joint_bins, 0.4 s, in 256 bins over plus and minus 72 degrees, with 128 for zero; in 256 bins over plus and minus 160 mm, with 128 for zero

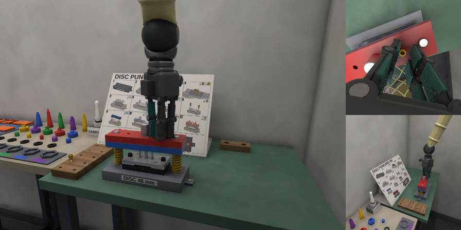R joints 151 11 -12 130 -11 -21 42, 537 -355 941, -2 1 -100, -74 -67 1, 20. Torso joints 634. Base. Camera 21 -428 1114, 97 8 -24, 8 -100 0

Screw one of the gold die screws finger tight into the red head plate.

131 142 135 128 89 122 79 43 128 128 128 128
